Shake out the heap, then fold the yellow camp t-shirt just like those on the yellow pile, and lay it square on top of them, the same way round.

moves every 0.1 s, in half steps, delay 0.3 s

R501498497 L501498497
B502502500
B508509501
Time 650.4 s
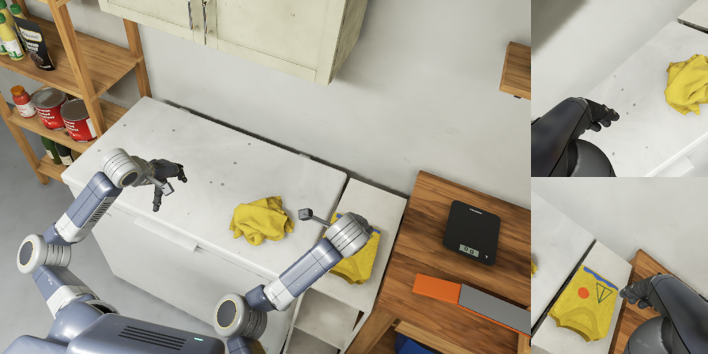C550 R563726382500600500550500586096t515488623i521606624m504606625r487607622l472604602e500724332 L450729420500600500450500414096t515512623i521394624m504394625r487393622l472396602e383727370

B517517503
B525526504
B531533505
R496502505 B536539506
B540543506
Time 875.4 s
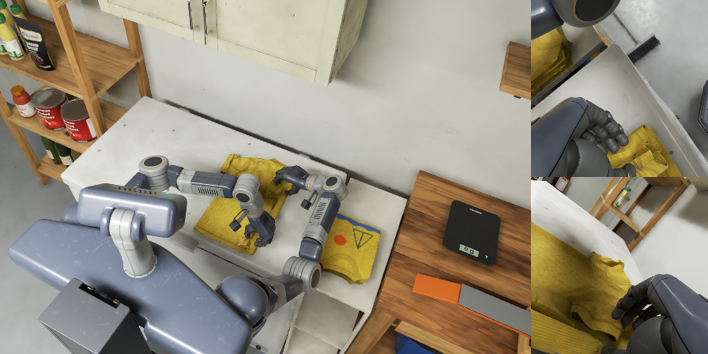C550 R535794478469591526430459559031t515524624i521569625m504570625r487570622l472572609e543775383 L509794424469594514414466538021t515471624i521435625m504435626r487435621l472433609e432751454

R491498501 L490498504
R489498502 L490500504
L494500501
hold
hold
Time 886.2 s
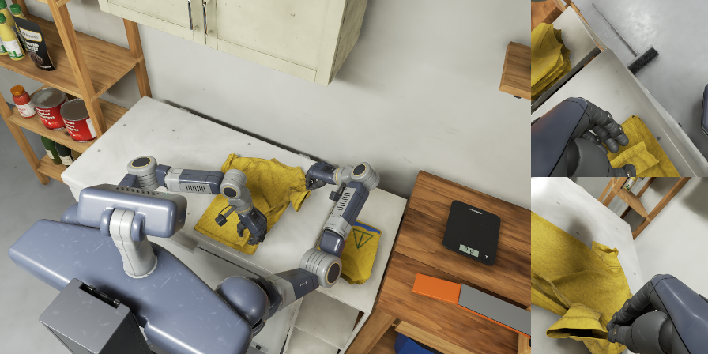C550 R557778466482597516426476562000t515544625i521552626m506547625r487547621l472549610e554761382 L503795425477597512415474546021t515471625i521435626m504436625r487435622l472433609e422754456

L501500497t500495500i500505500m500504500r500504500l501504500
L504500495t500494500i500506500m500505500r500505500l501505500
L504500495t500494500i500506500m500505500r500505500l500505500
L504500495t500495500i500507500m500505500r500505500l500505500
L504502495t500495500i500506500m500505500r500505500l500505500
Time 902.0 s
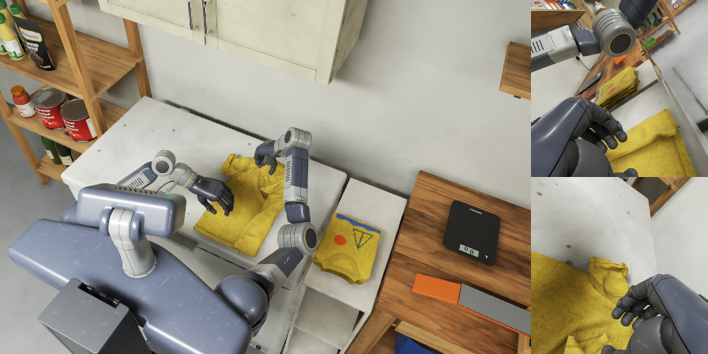C550 R519776483503600497429504571031t515523624i521570625m504570626r487570621l472572609e540754398 L481777440535593490411536527032t515477624i521430625m504430625r488430622l473428609e377779438

R472492451502488503500 L478484559501488506500
R469492451502488503500 L481486568500488507500
R467494447502488503500e507520481 L485486578501488506500
R464494447502486503500 L488486583501486506500
R462494446500486504500 L493488584500486504500e511464526
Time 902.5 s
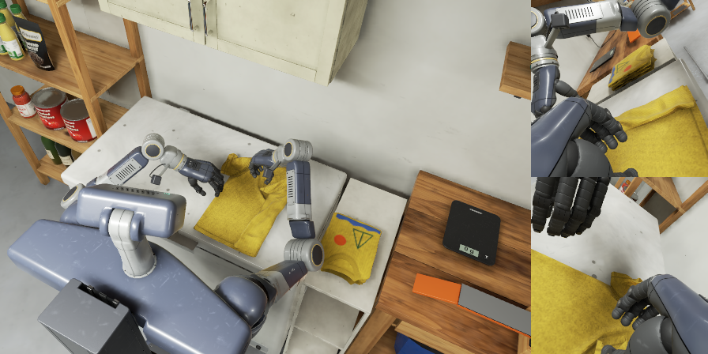C550 R514772470499600501423499564031t515523624i521570625m504570626r487570621l472572609e544763391 L472772455529596495406529516032t515477624i521430625m504430625r488430622l473428609e373772441

R460494447500488504500 L498490584500488504500e514464527
R464496449502488503500 L505492580501488506500
R463498452502486503500 L511494571503488505500
R464498457499486503500 L518496559502488503500
R462500462499484503500 L521498553502490503500
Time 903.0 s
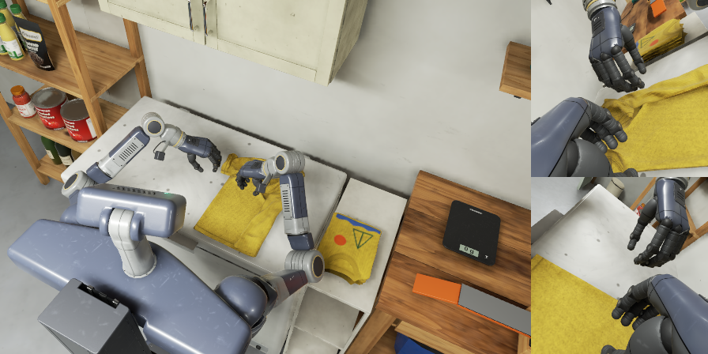C550 R503771456496600502416495554031t515523624i521570625m504570626r487570621l472572609e545769386 L469769479524597498403524505032t515477624i521430625m504430625r488430622l473428609e375762448

R457504468501484502500 L524500546502494503500
R450508472500484500500 L525504544501496502500e536476520
R444510478500482500500 L524508542501496502500
R440514483500482500500 L523508540
R436518488500482500500 L524512539501498502500
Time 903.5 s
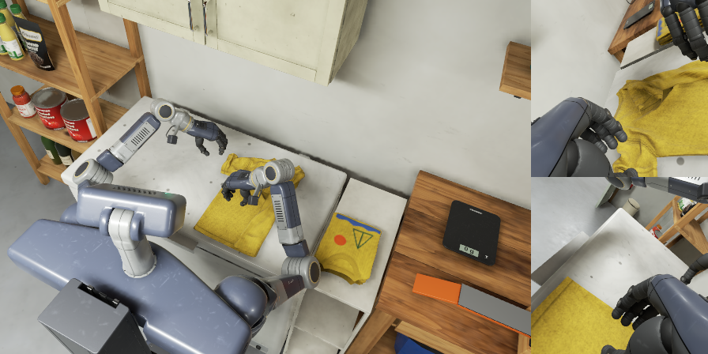C550 R492771445493600503410493542031t515523624i521570625m504570626r487570621l472572609e542774384 L474768496520598501402520496032t515477624i521430625m504430625r488430622l473428609e384756454

R435520494500482500500 L523512537501496502500
R439520496500484500500 L520514532501496502500
R446520496500488500500 L517512527501498502500
R458514498501490502500 L512508519
R473508498 L507506512501498502500
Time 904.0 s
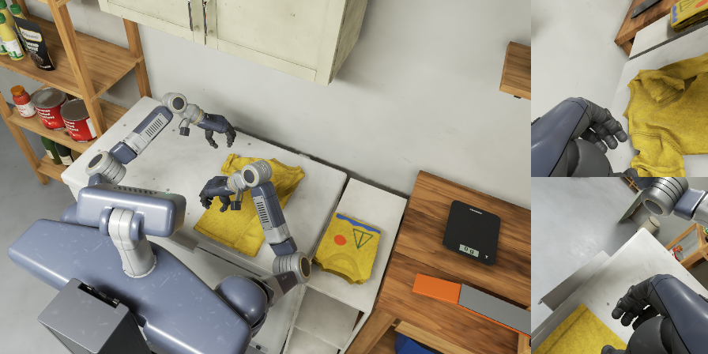C550 R476776442493600502404493526031t515523624i521570625m504570626r487570621l472572609e536776388 L480772508518598501402518493032t515477624i521430625m504430625r488430622l473428609e394751457

R486504497500496500500 L505504504
R496502498500498500500
hold
hold
hold
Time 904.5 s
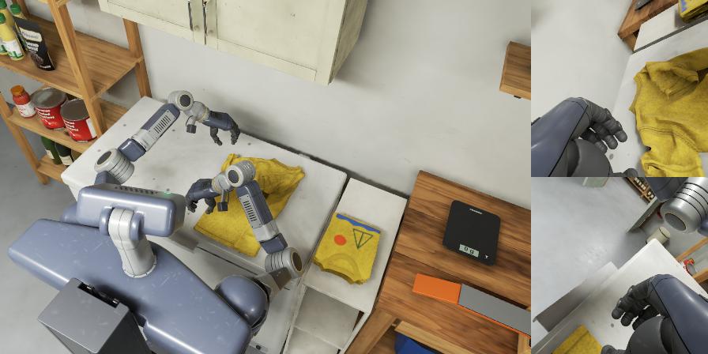C550 R466779441493600501402493518031t515523624i521570625m504570626r487570621l472572609e531777391 L483774514517599502402517492032t515477624i521430625m504430625r488430622l473428609e400750458

R501498497
hold
R502498499
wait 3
R501506497500496500500t500502500i500499500m500499500r500499500l500499500 L503506498500502500500t500497500r500501500
R500514496501492497500t500507499i500497499m500498499 L507514500500506500500t500493499i500503500m500501500
R497524495500486496500t500502500i500499500m500499500e503498501 L511524503499510503500t500498500i500501500m501500500
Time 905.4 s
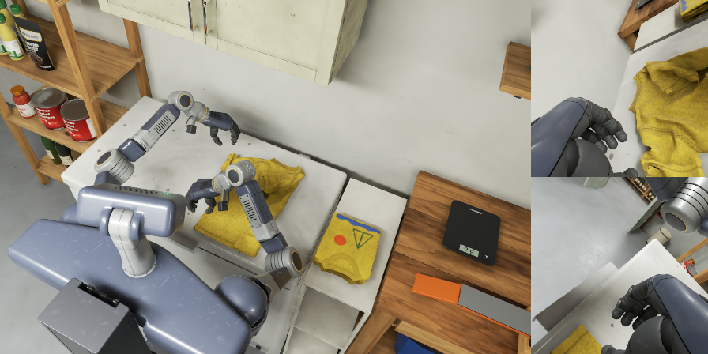C550 R466779442493600501402493518031t515523624i521570625m504570626r487570621l472572609e531777391 L483774514517599502402517492032t515477624i521430625m504430625r488430622l473428609e400750458

R498530497500482496500t500505499i500498500m500498499 L514532503499510503500t500495499i500503500m500502500
R501532497500480496500t500497501i500500501m500500501 L512536504501510502500t500503500i500499500m500500501
R499532494500480496500 L511538503501512502500
R497532495501484497500m500501500 L507536500499508503500i500499500
R498530497501488497500t500499500 L506536499499504503500m500500499
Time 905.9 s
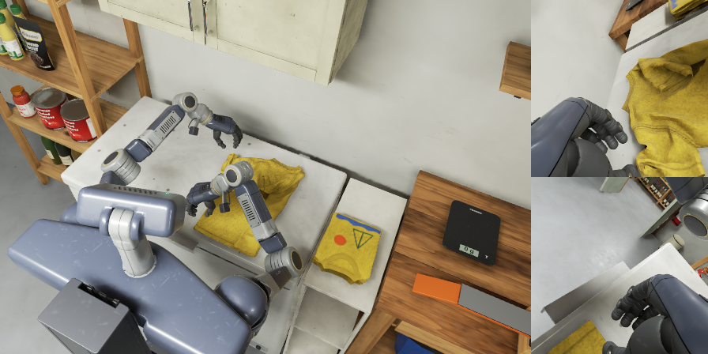C550 R465785441496600500400496506025t515528624i521568625m504568625r487569621l472572609e531776391 L486781515516599500401516498025t515472624i521432625m504431625r488431622l473428609e404750459

R500528496501492497500 L503534498m500500499l500501500
R500524496501494497500 L502528496e506504499
R499518498 L501520497
R499512498502498499500 L499514498
L501508497
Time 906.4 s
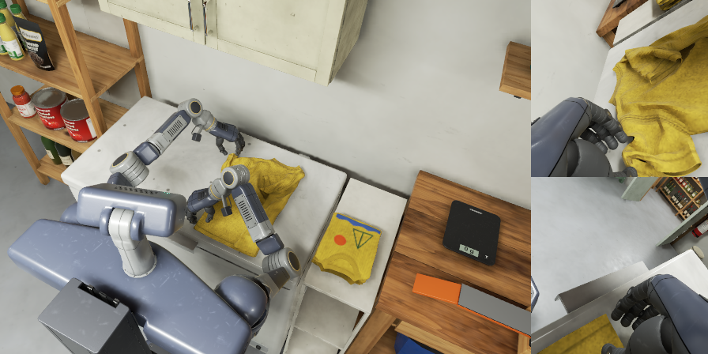C550 R465794441499600500400499493028t515525624i521568626m504569625r487569621l472572609e529778391 L487791516514599499401514504029t515475624i521431625m504431625r488431622l473428609e411752458

R501500497500500500500
hold
L500496496
hold
hold
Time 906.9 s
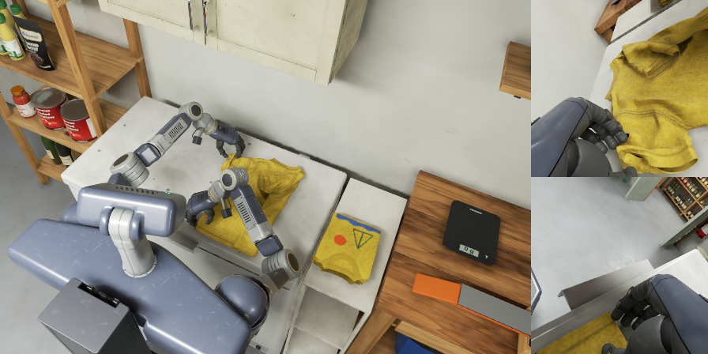C550 R465796441500600500400500492028t515525624i521568626m504569625r487569621l472572609e529779390 L487794516514599499401514504029t515475624i521431625m504431625r488431622l473429609e411753458

hold
R501500497 L500500496t500497500i500503500m500504500r500505500l500504500
R501504497 Li500504500
L500500496t500497500i500504500m500504500r500506500l500505500
R499504498 L500500496t500497500i500504500m500504500r500506500l500505500
R499506498 Li500504500m500504500r500506500l500506500
R498506497 Lt500497500i500504500m500504500r500506500l500506500
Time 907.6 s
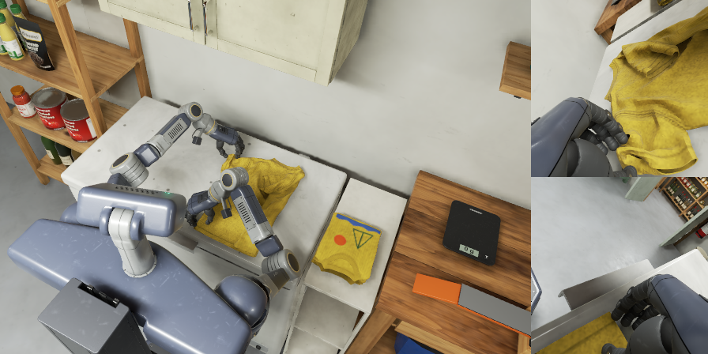C550 R465797441500600500400500492028t515525624i521568626m504569625r487569621l472572609e529779390 L487794516514599499401514504025t515473624i521433625m504434625r488434622l473432610e410753458

R500504496 Lt500497500i500505500m500504500r500506500l500506500
R500504496 Lt500497500i500505500m500504500r500506500l500506500
Lt500497500i500505500m500505500r500506500l500506500
Lt499496500i500505500m500505500r500506500l500506500
Li500505500m500505500r500506499l500506500
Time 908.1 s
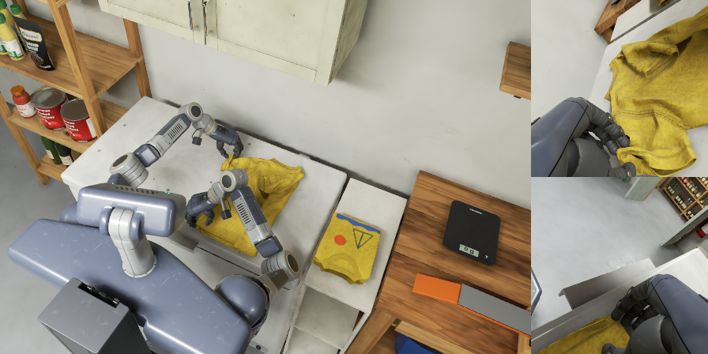C550 R464798441500600500400500492028t515525624i521568626m504569625r487569621l472572609e529780389 L487795515514599499401514504015t515470624i521439625m504439625r488443622l472440610e410753458

Lt500496500i500505500m500505500l500506500
Lt500496500i500506500m500505500
Lt500496500i500506499m500505500
Lt500495500i500506499m500505500
Lt500493500m500505500
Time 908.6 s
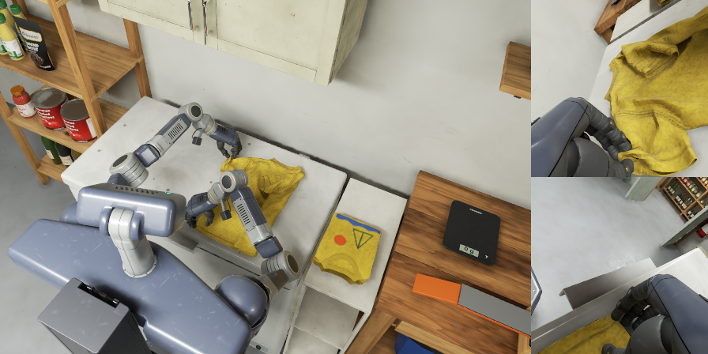C550 R464799441500600500400500492028t515525624i521568626m504569625r487569621l472572609e528780389 L487795515514599499401514504004t515465624i521447626m504446625r488452621l472449610e410753458

Lt501492498m500503499
Lt502478492i499511495m501507496
Lt504466485i498517492m501511494
Rt500499500 Lt505463483i497519491m501512494
Lm501511494
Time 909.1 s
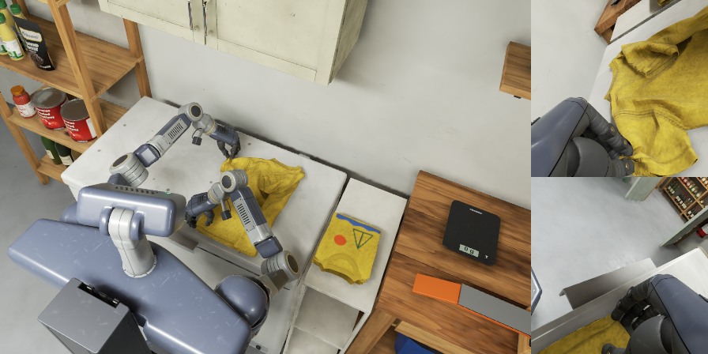C550 R464799441500600500400500492028t515525624i521568626m504569625r487569621l472572609e528780389 L487795515514599499401514504000t514465626i521450625m504450627r488453621l472451610e410753458

hold
hold
Rt500505500i500494500m500496500r500496500l500495500
R503502498
R506504499t500505500i500494500m500496500r500496500l500495500
R508506497t500505500i500494500m500496500r500496500l500495500
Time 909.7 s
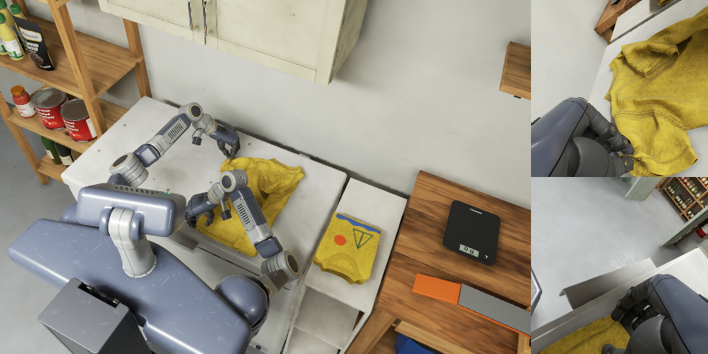C550 R464799441500600500400500492029t515525624i521568626m504569625r487569621l472571609e528780389 L487795515514599499401514504000t515463625i522450626m502454625r488453621l472451610e410753458

R508506497t500504500i500494500m500496500r500496500l500495500
R506506499t500503500i500494499m500496500r500496500l500495500 L501498497
R506506499t500504500i500493499m500495500r500496500l500495500
R506504499i500494500m500496500r500496500l500495500
R506504499t500503500m500495500r500496500l500495500
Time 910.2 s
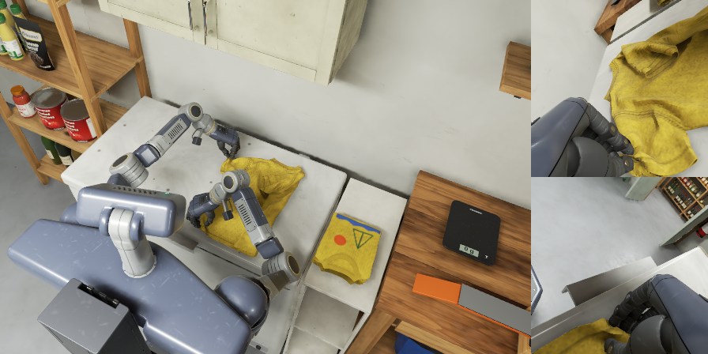C550 R466799441500600500400500492013t515532624i521558626m504562625r488562621l472563609e529780389 L487794515514599499401514504000t515463625i522450626m502454625r488453621l472451610e410753458

R506506499t500503500i500495499m500495500r500496500l500494500
R506506499t500503500i500494498m500495500r500496500l501494500
R506504499t500503501m500495500r500496500l501494500
Rt500502500i500499499m500494499r500496500l501495500
Rt500499500m500493499r500496500
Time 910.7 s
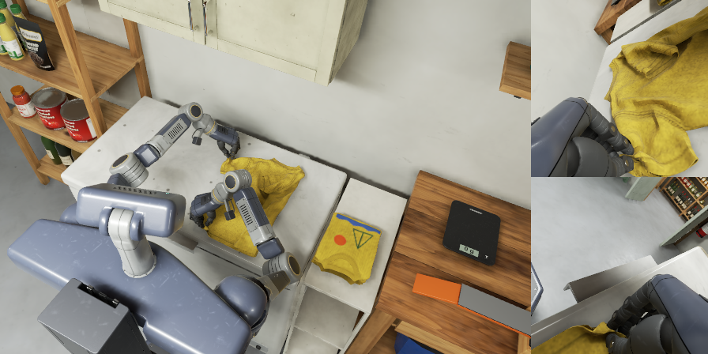C550 R467799441500600500400500492002t515537624i521552626m504556626r487557621l472555609e530780388 L487794515514599499401514504000t515463625i522450626m503454625r488453621l472451610e410753458

Rm500492499r500496500
Rt501511497i499493498m500496498r500495500
Rt502523492i499488496m501495496r500496500
R502504499t504534484i498482492m501492494
hold
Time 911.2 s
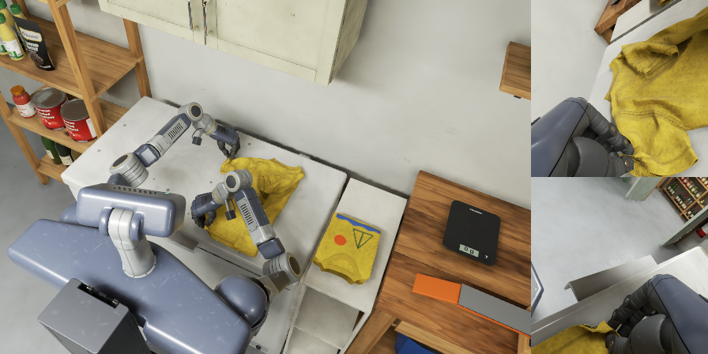C550 R468799441500600500400500492001t515536625i521553625m504551627r487551621l473549609e530780388 L487794515514599499401514504000t515463625i522450626m503454625r488453621l472451610e410753458

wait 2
Ri495483492
hold
R498502497 L495496496
R498498497500502500500 L488488496
R498494497501504502500 L483482496502500499500
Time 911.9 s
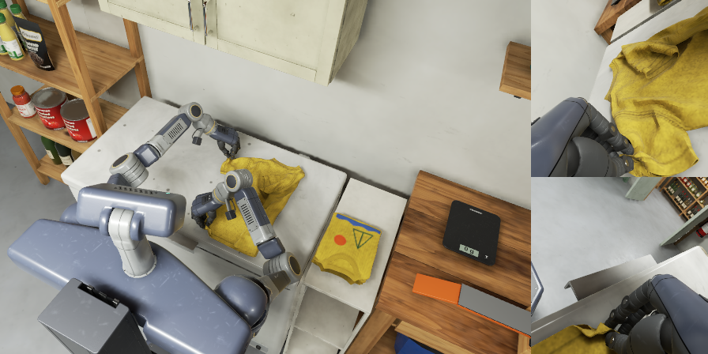C550 R468799441500600500400500492000t516538624i524552626m503554627r487547621l473549609e530780388 L487794515514599499401514504000t515463625i522450626m503454625r488453621l472451610e410753458

R498490497 L481480496
R498486497499504503500 L481482493
R500484496500506504500 L483484492
R501484494500506504500 L482486490499500498500
R503484493500506504500 L483486487
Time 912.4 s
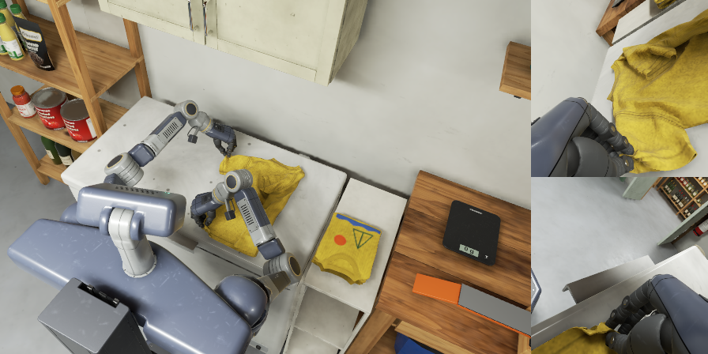C550 R467797441499600500400499494000t516538624i523552626m503554626r487547621l473549609e530780388 L484791515514599500401514504000t515463625i522450626m503454625r488453621l472451610e406754458

R503488493500506504500 L485488488501500497500
R501494494
L500496496
hold
hold
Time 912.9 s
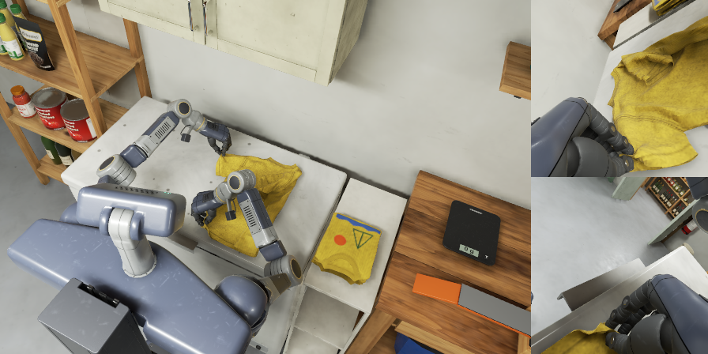C550 R467794440495600500400495500000t516538624i523552626m503554626r487547621l473549609e531781387 L479788513516599500401516504000t515463625i522450626m503454625r488453621l472451610e400755457

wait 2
R501496497498502501500 L506490494
R502494496499506503500 L514478492
R508490495500508504500 L523468488499498503500
R510490494501508506500 L533462484499496503500
R512490493501510506500 L536462482501496502500
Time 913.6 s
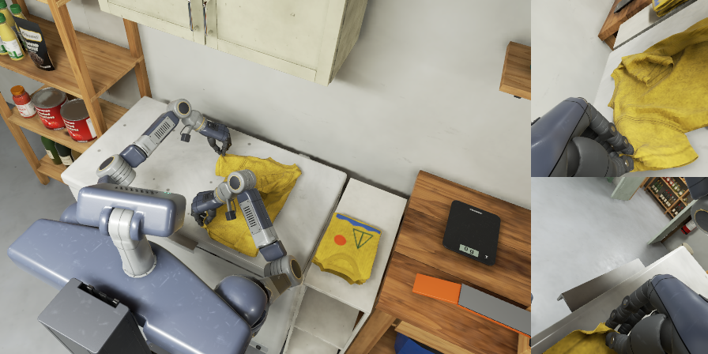C550 R467794440495600500400495500000t516538624i523552626m503554626r487547621l473549609e531781386 L480787513516599500401516504000t515463625i522450626m503454625r488453621l472451610e400755457

R512490493501510506500 L536466482501498502500e519476507
R511490491500510507500 L538474481499496503500
R513492490500512507500 L541476479500496504500
R515494490503514508500 L545480477500496504500
R515494490503514508500 L547480478500494504500
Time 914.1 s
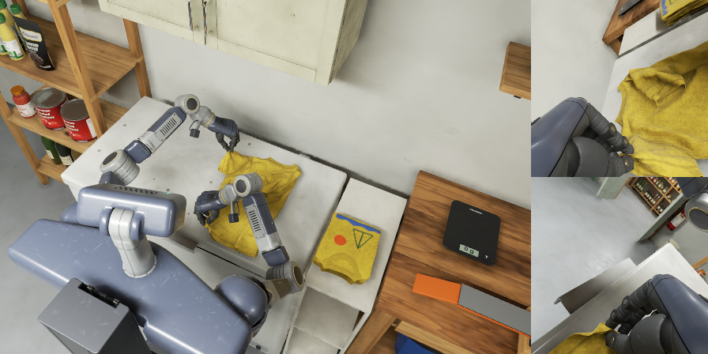C550 R470791439489599501401489509000t515538624i523552626m503554627r487547621l473549609e532784383 L488778509514599500401514501000t515463625i522450626m503454625r488453621l472451610e404750459

R515494490501514509500t504532485 L547484478500494507500
R515496490501514509500 L547488478500494507500
R517498489503514508500 L545494477500494504500
R516500488503514508500 L545498477500494504500e534484498
R516502488504516510500 L546504479500494504500
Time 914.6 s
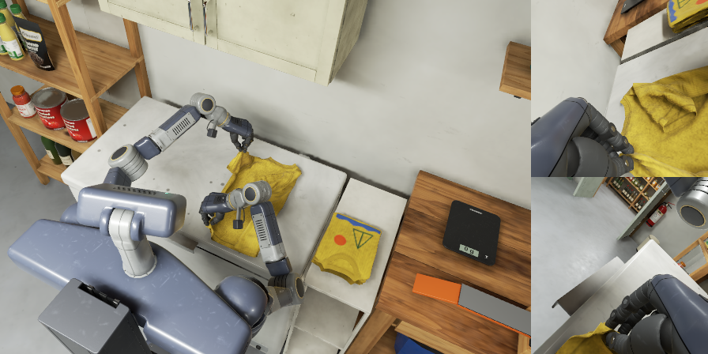C550 R473789437482598504404481521000t515538624i523552626m503554627r487547621l473549609e533789376 L500773504509600500401509496000t515463625i522450626m503454625r488453621l472451610e412745459

R516504488505516511500 L546510479501494506500
R517506489505514511500 L546518479500494507500
R517506489505514511500 L542520481499494506500
R514506489505514511500 L536522482499494506500
R513506490504512510500 L533522484500492507500
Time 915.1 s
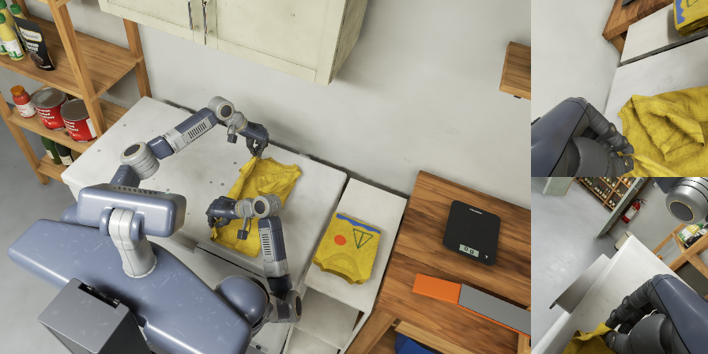C550 R478790434474596510410472534000t515539624i523553626m503554627r487547621l473549609e531796366 L513774499504600501401504491000t515463625i522450626m503454625r488453621l472451610e421742458

R513506490504512507500 L529524486500492507500
R513506490504512507500 L524528490500494507500
R509506492504510507500 L520528490500494507500
R507508493503508505500 L515524493500494507500
R506506494502506503500 L508520495500496504500
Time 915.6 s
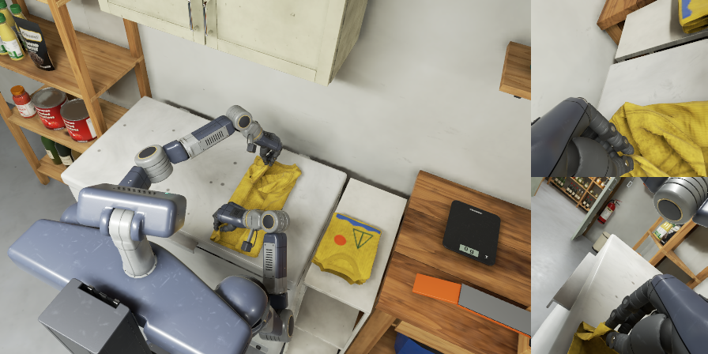C550 R482792432467593518418462544000t515539624i523553626m503554627r487547621l473549609e525802355 L523780495497600499401497484000t515463625i522450626m503454625r488453621l472451610e432741455

R502502496502504503500 L504514495499498503500
L501506497
R499500498
hold
hold
